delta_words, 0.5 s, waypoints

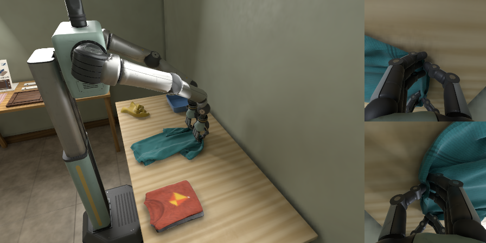R 122 868 1060, -2 100 5, -94 -1 -35, 0, tips 0 -6 142, 23 8 144, 0 13 147, -23 7 145. L 77 868 1188, 2 100 -5, 94 -1 34, 0, tips 0 5 143, 23 -5 144, 0 -12 148, -23 -4 144. Base. Camera 897, 0 57 82, 100 0 0

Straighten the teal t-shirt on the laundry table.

R right 2 down 1 away 1 tipaway 0 close 1t500507497i500499500m500492497r500498499 L right 2 down 2 tipaway 0 open 1t500492496i500500500m500510496r500501500 B500500500
